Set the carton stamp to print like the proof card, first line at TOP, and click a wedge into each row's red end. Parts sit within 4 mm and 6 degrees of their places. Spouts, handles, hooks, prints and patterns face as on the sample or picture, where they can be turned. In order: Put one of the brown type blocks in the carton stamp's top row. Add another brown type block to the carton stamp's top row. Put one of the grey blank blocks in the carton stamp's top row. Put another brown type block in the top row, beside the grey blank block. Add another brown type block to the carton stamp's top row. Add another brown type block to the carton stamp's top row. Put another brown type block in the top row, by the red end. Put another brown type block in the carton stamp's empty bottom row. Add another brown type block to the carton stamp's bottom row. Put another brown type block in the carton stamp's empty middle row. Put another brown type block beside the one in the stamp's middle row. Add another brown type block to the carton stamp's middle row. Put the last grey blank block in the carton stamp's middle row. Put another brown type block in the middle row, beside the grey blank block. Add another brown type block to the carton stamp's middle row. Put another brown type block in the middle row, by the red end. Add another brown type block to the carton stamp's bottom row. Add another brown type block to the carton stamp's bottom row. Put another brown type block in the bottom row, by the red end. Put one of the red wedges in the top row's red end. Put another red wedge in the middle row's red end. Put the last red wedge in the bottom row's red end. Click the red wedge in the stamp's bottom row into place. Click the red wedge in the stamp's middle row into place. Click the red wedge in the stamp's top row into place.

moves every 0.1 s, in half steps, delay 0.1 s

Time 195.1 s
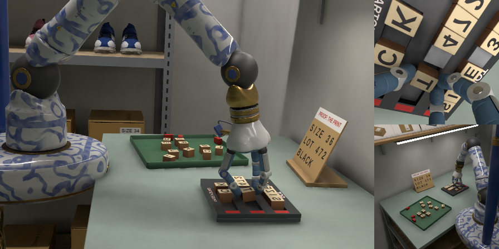C512 R539581482520598504597480512019t500464646i507504647m493504647e466472502

R506510508496500522500t500500502i499500498m500499499
R504508509498500516500i499499497m500499498
R502504509t500503501i498498497m500498498
R500504506499500502500t500505499i499499499m501499499
R505504505499500502500t500506497i500499501m501498500
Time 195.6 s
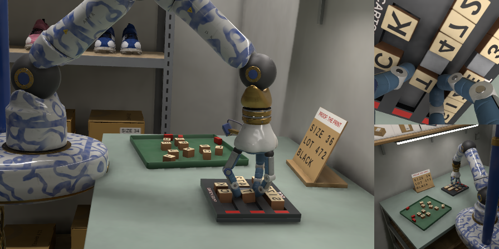C512 R540583484507600502599493512020t500463648i507504645m492504646e472476506

Rt500507495i500499502m502498501
Rt500507495i499498503m503497501
R500502500500500500500t500507495i499497502
Rt500507497i498496500m504496499
Rt500498498i497495497m504494497
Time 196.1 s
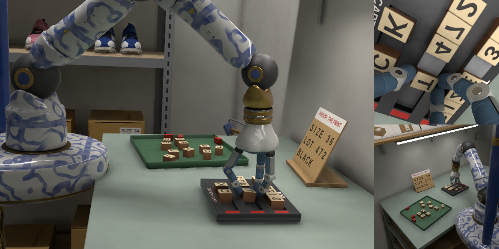C512 R540583484506600502599494512020t500465644i508505649m493505648e473477506

Rt500493500i497494495m504493495
Rt500489501i500495495m503493494
Rt500488502i500497495m501496495
Rt500493502i499501498m500500496
Rt500501501i499503501m499503500
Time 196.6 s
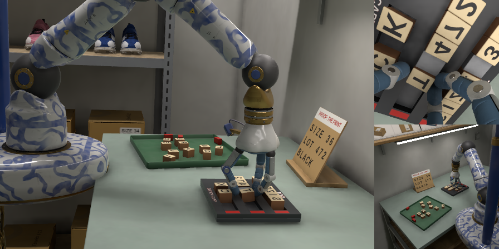C512 R541583484506600502599494512024t500454645i508501644m494500644e473477506

Rt500506501m499504502
Rt500510501i499502502m500503504
Rt500508500m500501502
Rt500499500
Rt500493500m501499500
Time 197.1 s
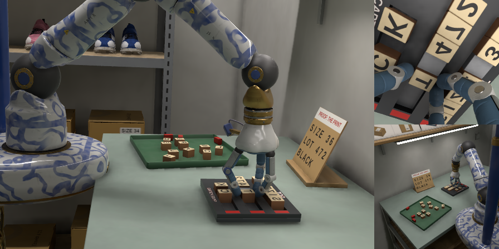C512 R540583484505600502599494512021t500462646i508505647m492505647e473477506

Rt500489500m502499500
Rt500494500m501499500
Rt500498501m501500500
R500502500t500500501
R501498502t500501501
